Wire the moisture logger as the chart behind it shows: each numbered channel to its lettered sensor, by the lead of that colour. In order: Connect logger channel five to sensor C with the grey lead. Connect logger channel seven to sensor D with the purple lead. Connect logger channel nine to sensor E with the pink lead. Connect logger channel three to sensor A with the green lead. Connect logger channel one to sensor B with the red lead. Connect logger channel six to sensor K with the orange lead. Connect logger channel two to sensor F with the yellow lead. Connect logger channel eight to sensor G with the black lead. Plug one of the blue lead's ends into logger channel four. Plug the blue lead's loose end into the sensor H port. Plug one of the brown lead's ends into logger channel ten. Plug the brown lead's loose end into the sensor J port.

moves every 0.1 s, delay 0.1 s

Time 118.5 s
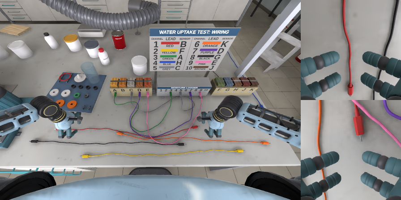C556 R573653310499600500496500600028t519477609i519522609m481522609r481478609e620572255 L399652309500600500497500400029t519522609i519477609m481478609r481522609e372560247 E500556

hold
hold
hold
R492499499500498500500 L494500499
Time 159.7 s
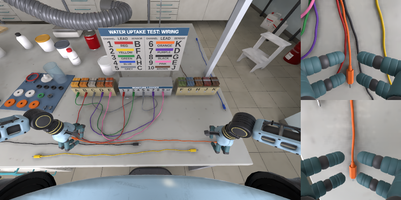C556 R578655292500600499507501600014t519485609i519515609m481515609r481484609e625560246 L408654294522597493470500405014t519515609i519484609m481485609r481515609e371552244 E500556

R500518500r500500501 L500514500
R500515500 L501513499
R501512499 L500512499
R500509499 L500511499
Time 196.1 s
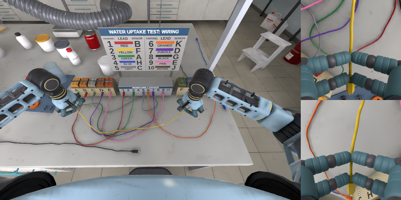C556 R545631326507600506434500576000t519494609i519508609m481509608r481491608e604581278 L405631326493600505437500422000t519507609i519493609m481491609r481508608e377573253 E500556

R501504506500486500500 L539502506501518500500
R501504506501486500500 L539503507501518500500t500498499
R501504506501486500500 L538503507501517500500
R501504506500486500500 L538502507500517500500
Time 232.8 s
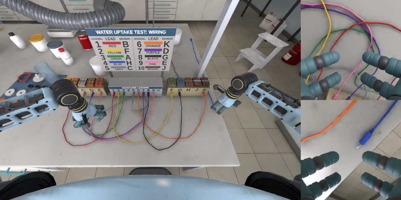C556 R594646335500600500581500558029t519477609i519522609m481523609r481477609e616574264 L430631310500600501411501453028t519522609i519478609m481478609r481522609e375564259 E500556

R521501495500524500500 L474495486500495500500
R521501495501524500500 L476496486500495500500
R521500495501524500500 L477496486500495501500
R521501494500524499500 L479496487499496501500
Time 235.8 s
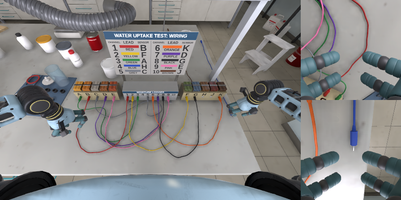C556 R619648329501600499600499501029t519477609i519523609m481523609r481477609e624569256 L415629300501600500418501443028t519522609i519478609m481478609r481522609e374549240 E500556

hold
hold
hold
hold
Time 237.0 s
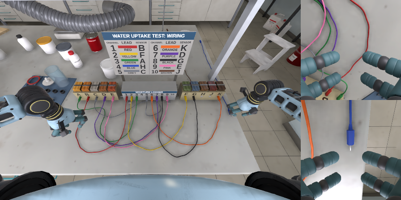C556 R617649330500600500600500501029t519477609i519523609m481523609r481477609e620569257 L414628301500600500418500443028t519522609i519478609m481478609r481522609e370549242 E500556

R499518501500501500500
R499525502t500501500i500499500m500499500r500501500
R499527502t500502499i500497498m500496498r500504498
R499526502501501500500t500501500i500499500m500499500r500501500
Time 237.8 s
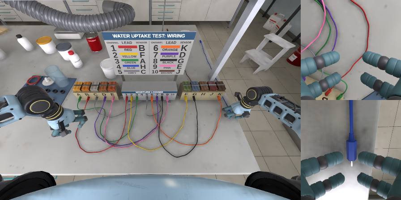C556 R617661331499600500600500500016t519483608i519516608m481516608r481484608e617576260 L414628301500600500418500443028t519522609i519478609m481478609r481522609e370549242 E500556

Rm500503502
hold
Rt500505501i500496501m500496501r500504501
hold
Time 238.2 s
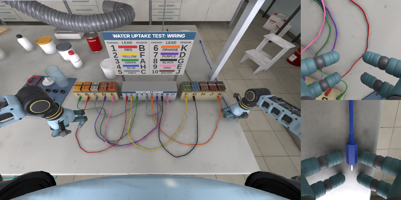C556 R617663331500600500600500500017t519483609i519517609m481516608r481484608e617577261 L414628301500600500418500443028t519522609i519478609m481478609r481522609e371549242 E500556

Rt500505500i500495500
Rt500503500m500495500r500505500
Rt500499500i500501500m500495500r500505500
Rt500499500i500501500m500495500r500505500
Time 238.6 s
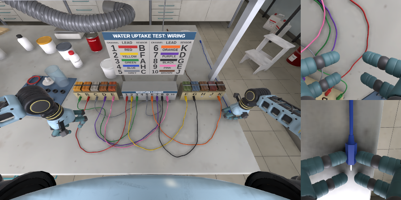C556 R617663331500600500600500500010t519487609i519514609m481512609r481488609e617577261 L414628301500600500418500443028t519522609i519478609m481478609r481522609e371549242 E500556

Rm500495500r500505500
Rm500495500r500505500
Rm500495500r500505500
Rm500495500r500505500
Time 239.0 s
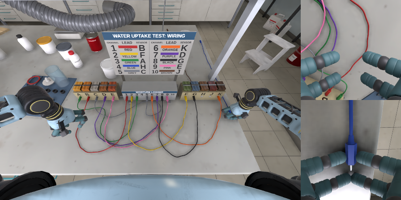C556 R617663331500600500600500500011t519487609i519514609m481506609r481494609e617577261 L414628301500600500418500443028t519522609i519478609m481478609r481522609e371549242 E500556

Rm500495500r500505500
Rm500495500r500505500
Rt500501499i500499499m500498498r500502498
Rt500503498i500495497m500495495r500505495
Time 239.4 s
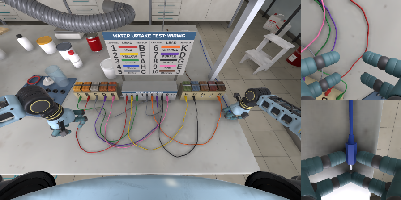C556 R617663331500600500600500500012t519486609i519515609m481506611r481494611e617577261 L414628301500600500418500443028t519522609i519478609m481478609r481522609e371549242 E500556

Rt500504497i500494496m500493494r500507494
R500501499t500500501i500500501m500499499r500501499
R500499497t500501500i500498499m500496498r500504498
R500499491m500495497r500505497
R499500484t500502499i500497498
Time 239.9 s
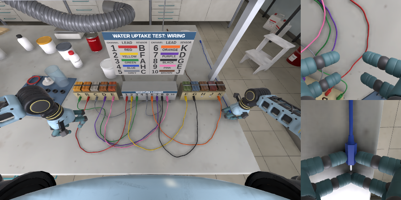C556 R617663331500600500600500500009t519488609i519513608m481506609r481494609e617577261 L414628301500600500418500443028t519522609i519478609m481478609r481522609e370549242 E500556

R499500478
R499500474
R499500473
R499500473
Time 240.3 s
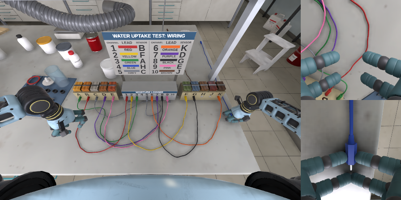C556 R616663325500600501600500500008t519488608i519513608m481506609r481494609e619574256 L414628301500600500418500443028t519522609i519478609m481478609r481522609e370549242 E500556

R499500473
R499500473
R499500473
R498500473
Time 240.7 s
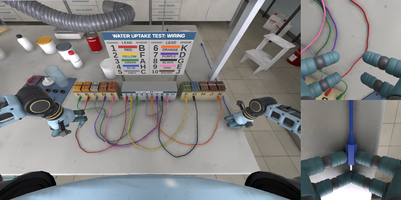C556 R616663317500600501600500500008t519488608i519513608m481506609r481494609e622568251 L414628301500600500418500443028t519522609i519478609m481478609r481522609e370549242 E500556

R498500474
R499500477i500498499m500496498r500504498
R499500484t500501500i500499500m500499499r500501499
Rt500499500i500501500m500501500r500499500
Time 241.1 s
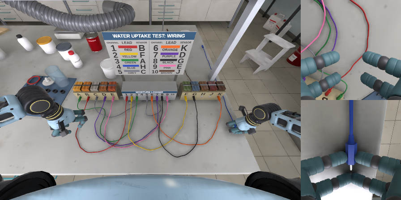C556 R616663309500600501600500500008t519488608i519513608m481506609r481494609e624562248 L414628301500600500418500443028t519522609i519478609m481478609r481522609e370549242 E500556

Rt500496500i500503500m500503500r500497500
Rt500494500i500505500m500505500r500495500
Rt500489500i500511500m500514500r500486500
Rt500494501i500508501m500515500r500485500
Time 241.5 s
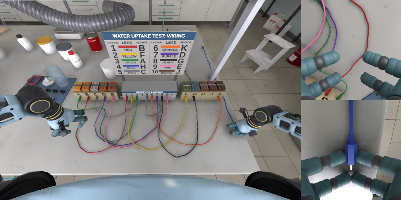C556 R616663307500600500600500500016t519484609i519516608m481509609r481491609e624561247 L414628301500600500418500443028t519522609i519478609m481478609r481522609e370549242 E500556

Rt500497500i500503500m500514499r500486499
Ri500499500m500510499r500490499
Rt500501500
R500498499t500499500i500501500m500501500r500499500
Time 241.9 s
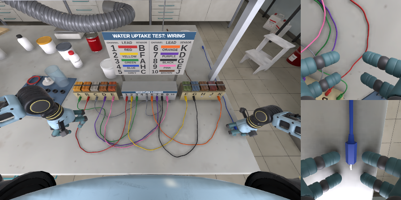C556 R616663307500600500600500500026t519479609i519522609m481523609r481477609e624561247 L414628301500600500418500443028t519522609i519478609m481478609r481522609e370549242 E500556

R500492499m500499501r500501501
R500485500
R500479507
R500476516m500499500r500501500
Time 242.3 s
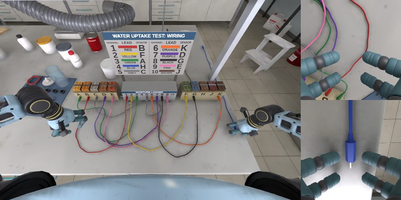C556 R616661307500600500600500500028t519478609i519522609m481524609r481476609e625560247 L414628301500600500418500443028t519522609i519478609m481478609r481522609e370549242 E500556

R500478528
R500481536
R500486536
R500489530
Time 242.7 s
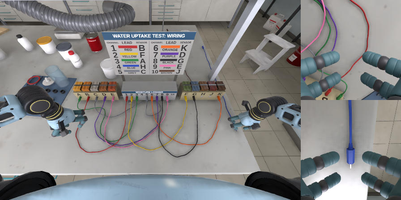C556 R616654315500600500600500500028t519478609i519522609m481523609r481477609e624561249 L414628301500600500418500443028t519522609i519478609m481478609r481522609e370549242 E500556

R499493519
hold
hold
hold
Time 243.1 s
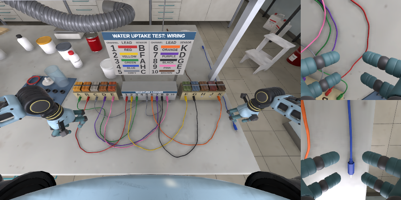C556 R616652322500600500600500500028t519478609i519522609m481523609r481477609e622566252 L414628301500600500418500443028t519522609i519478609m481478609r481522609e370549242 E500556

hold
R500500499
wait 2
R501500499
hold
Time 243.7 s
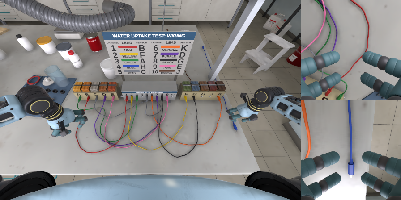C556 R616652323500600500600500500028t519478609i519522609m481523609r481477609e622566252 L414628301500600500418500443028t519522609i519478609m481478609r481522609e370549242 E500556

hold
hold
E499498
E494483
E484455
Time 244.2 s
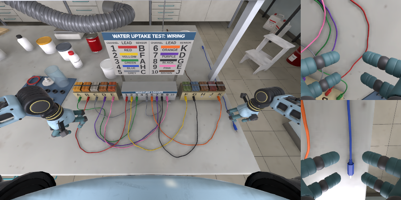C555 R616652323500600500600500500028t519478609i519522609m481523609r481477609e622567253 L413628300500600500418500443028t519522609i519478609m481478609r481522609e370549241 E500555

E471420
E460388
E452367
E450360
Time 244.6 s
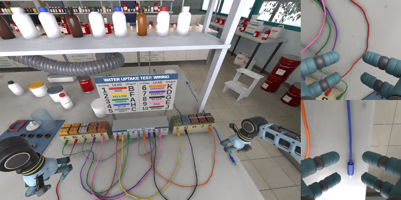C536 R605658332500600500599500512028t519478609i519522609m481523609r481477609e619572263 L406634286500600500425500434028t519522609i519478609m481478609r481522609e370555222 E493537

E453368
E461390
E473424
hold
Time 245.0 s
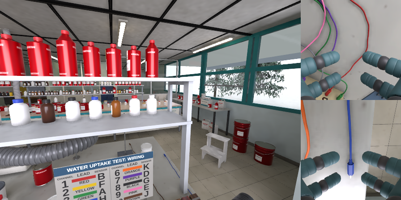C503 R582670349500600500595500531028t519478609i519522609m481523609r481477609e610585285 L397646264500600500440500420028t519522609i519478609m481478609r481522609e374567195 E481504

hold
hold
hold
hold
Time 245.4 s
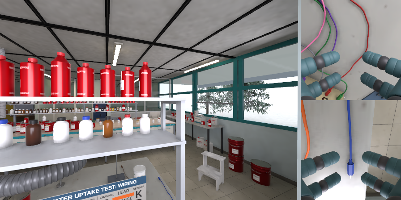C499 R579671351500600500594500533028t519478609i519522609m481523609r481477609e609586287 L396648262500600500442500419028t519522609i519478609m481478609r481522609e375569192 E480500

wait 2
E502507
E510529
E522562
E535597
E544624
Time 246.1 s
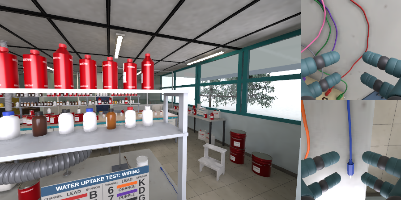C505 R583669348500600500595500530028t519478609i519522609m481523609r481477609e611584283 L397646265500600500439500421028t519522609i519478609m481478609r481522609e374567196 E482506

E549638
E549638
E544623
E534594
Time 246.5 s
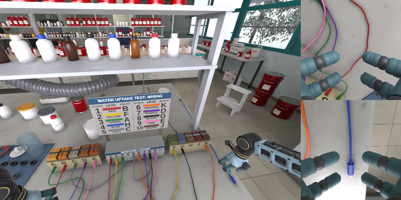C536 R604658332500600500599500512028t519478609i519522609m481523609r481477609e619572263 L406634286500600500425500434028t519522609i519478609m481478609r481522609e370555222 E493537

E521558
hold
hold
hold
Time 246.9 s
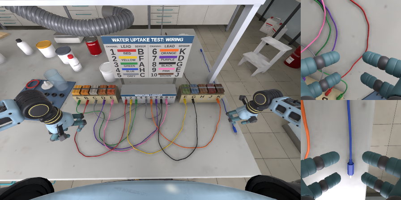C555 R616652323500600500600500500028t519478609i519522609m481523609r481477609e622567253 L413628300500600500418500443028t519522609i519478609m481478609r481522609e370549241 E500555

hold
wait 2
R500506499500500499500t500505500i500495500m500495500r500505500
R499514499
R499521498t500505500m500495500r500505500
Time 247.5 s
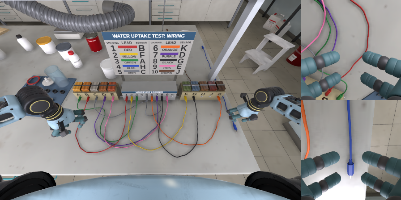C556 R616652323500600500600500500027t519479609i519522609m481522609r481478609e622567253 L413628301500600500418500443028t519522609i519478609m481478609r481522609e370549242 E500556

R499524499t500504500i500495500m500495500r500505500
R499523499500501500500t500501499i500498499m500498499r500502499
R500520499t500502500i500498500m500497500r500503500
R500516498t500502499i500498499m500497499r500503499
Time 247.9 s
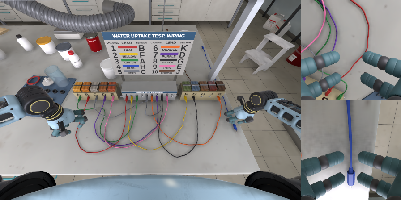C556 R616659323500600500600500500016t519484609i519516609m481517609r481483609e621571254 L413628301500600500418500443028t519522609i519478609m481478609r481522609e370549242 E500556

R500511498t500499501i500500501m500500501r500500501
R500507499t500502500i500497499m500497499r500503499
R500503499t500500501i500500501m500500501r500500501
hold
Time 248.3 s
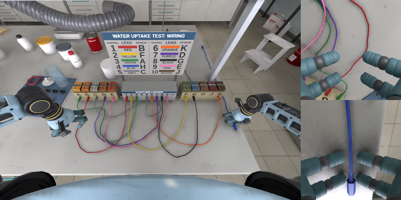C556 R616663323500600500600500499013t519485608i519515608m481515608r481485608e620573255 L414628301500600500418500443028t519522609i519478609m481478609r481522609e370549242 E500556

Rt500504501i500496501m500496501r500504501
hold
Rt500504501i500496501m500496501r500504501
Rt500504501i500496501m500496501r500504501
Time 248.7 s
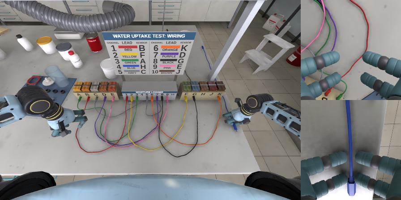C555 R616663323501600500600500499007t519489608i519512608m481512608r481489608e620573255 L414628301500600500418500443028t519522609i519478609m481478609r481522609e371549242 E500556

Rt500504501i500496501m500496501r500499501
Rt500504501i500496501m500501501
Rt500505500i500495500
Rt500503500i500495500
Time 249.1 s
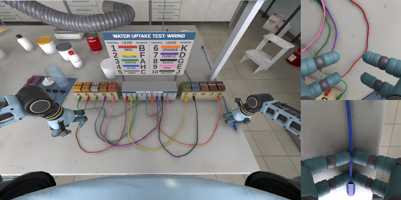C555 R616663323501600500600499499000t519493609i519508609m481509609r481489609e620573255 L414628301500600500418500443028t519522609i519478609m481478609r481522609e371549242 E500556

Rt500501498i500497498m500496498r500503498
Rt500503497i500494496m500493496r500506497
Rt500505496i500492494m500490494r500509495
R500502498m500492495
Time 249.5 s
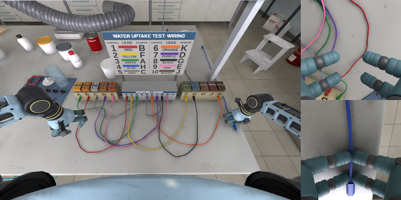C555 R616663323501600500600499499000t519493608i519508608m481509608r481490608e620573255 L414628301500600500418500443028t519522609i519478609m481478609r481522609e371549242 E500556

R500500498
R500499498
R500496499
R500488499
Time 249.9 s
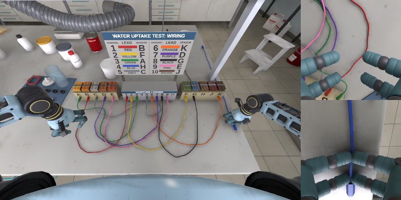C556 R616663323500600500600500499000t519494608i519507608m481508608r481491608e620573255 L413628301500600500418500443028t519522609i519478609m481478609r481522609e370549242 E500556

R500480501t500504497i500494496m500494496r500506496
R500472504t500502499i500496498m500496498r500503498
R499468507i500497498m500497498
R500469508
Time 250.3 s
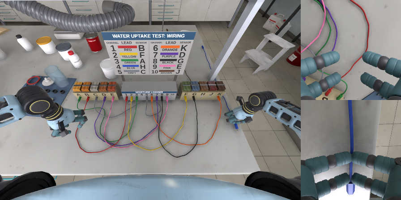C556 R616658323501600500600499499000t519494608i519507609m481508608r481491608e621571254 L413628301500600500418500443028t519522609i519478609m481478609r481522609e370549242 E500556

R500474508r500503498
R500483505
hold
hold
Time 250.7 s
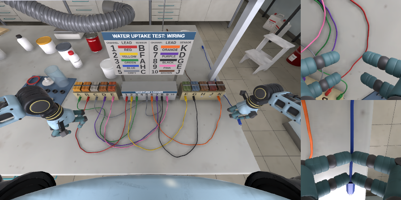C556 R616650326501600500600499499000t519494609i519508609m481508609r481490609e622568254 L413628301500600500418500443028t519522609i519478609m481478609r481522609e370549242 E500556

hold
hold
R499495498500497500500
R499491497500495500500
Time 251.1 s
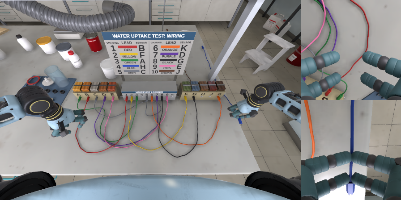C556 R616649326500600500600500499000t519494609i519508609m481508609r481490609e622568254 L413628301500600500418500443028t519522609i519478609m481478609r481522609e370549242 E500556

R499484496500491500500
R498479495499488500500
R497473494498484500500
R497468493498481500500
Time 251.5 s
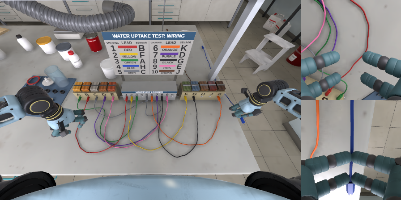C556 R615644325501600500600499509000t519494609i519508609m481508609r481490609e622565253 L413628301500600500418500443028t519522609i519478609m481478609r481522609e370549242 E500556

R497464492497478500500m500496498r500504498
R497461491497477499500t500503498i500495497m500495497r500505497
R497460491497476499500i500494496
R497461490497476499500t500504497i500493496m500494496r500506496
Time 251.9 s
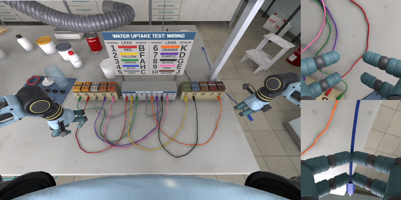C556 R614631323502600497593499536000t519494609i519508609m481508609r481491609e624558250 L413628301500600500418500443028t519522609i519478609m481478609r481522609e370549242 E500556

R497462490496476499500i500493495m500493495r500507495
R497462491496476498500t500505497i500492495m500492495
R497462491496476498500t500504497i500494496m500494496r500506496
R497462491496477498500t500502499i500496498m500496498r500503498
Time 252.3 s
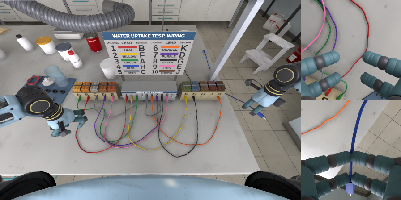C556 R614621320505600495583499556000t519494609i519507609m481507609r481491609e625554249 L413628301500600500418500443028t519522609i519478609m481478609r481522609e370549242 E500556

R498463490496477497500
R498464490495477496500
R498465490495477496500t500503498i500496497
R498465490495477495500
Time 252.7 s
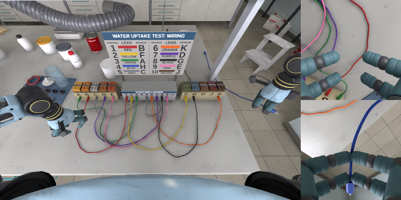C556 R613608317511599492563499578000t519494609i519507609m481508609r481490609e625550247 L413628301500600500418500443028t519522609i519478609m481478609r481522609e370549242 E500556

R498466491496477495500
R499466490496477494500
R499467490496477493500
R500467490496477493500
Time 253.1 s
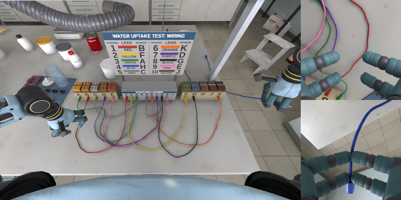C556 R613598315518598492544499590000t519494609i519507609m481508609r481490609e625549246 L413628301500600500418500443028t519522609i519478609m481478609r481522609e370549242 E500556

R500467491497477492500
R500467491497477492500
R500467491498478492500
R500467492498478492500
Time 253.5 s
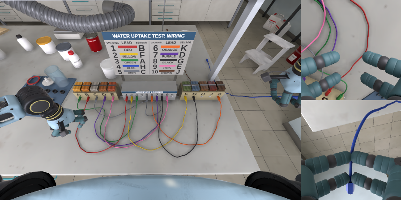C556 R613586312529596496516499599000t519494609i519507609m481508609r481490609e626546244 L413628301500600500418500443028t519522609i519478609m481478609r481522609e370549242 E500556

R501467492499478492500
R501467493499477492500
R501467493500477492500e500494491
R501467493500478491500e500494490
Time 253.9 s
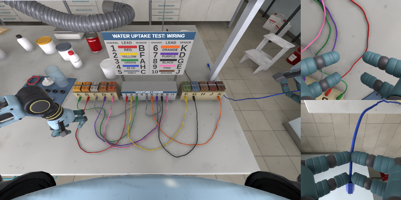C556 R613577311536593503494500600000t519494609i519507609m481508609r481490609e625543242 L413628301500600500418500443028t519522609i519478609m481478609r481522609e370549242 E500556

R501467493501478491500
R502467494502478491500
R502468494502478491500e496480478
R502467495503478491500e494476473
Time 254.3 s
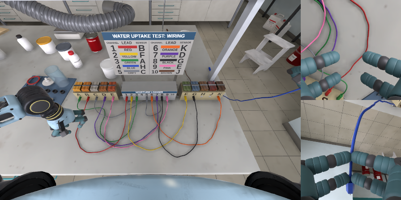C556 R614565309544588516466500594000t519494609i519507609m481508609r481490609e625539236 L413628301500600500418500443028t519522609i519478609m481478609r481522609e370549242 E500556

R502467495503478491500e492474468
R501467495504478492500
R502467495505478492500
R502467496506478493500
